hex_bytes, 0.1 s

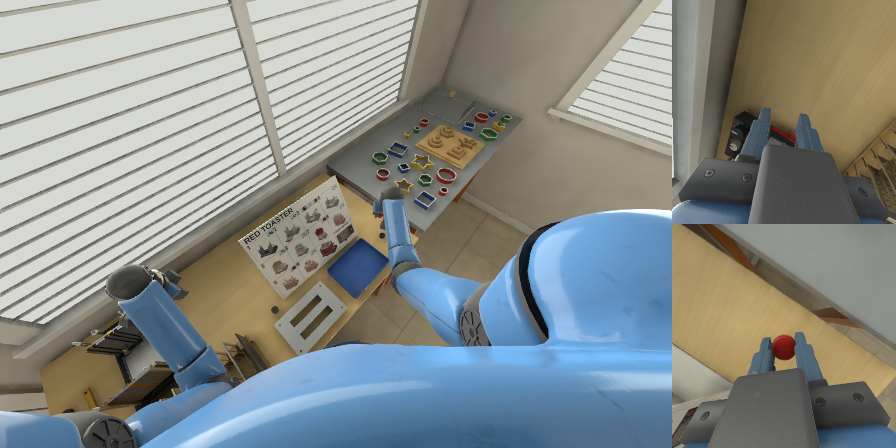R 200 811 604, 1 94 34, 100 0 -1, 28. L -489 685 219, -20 95 22, 81 29 -52, 34. Base. Camera 874, 0 83 56, 100 0 0

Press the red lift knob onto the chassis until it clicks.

85175172280C8037DCFEF8057FD7F7800800800A36800800800
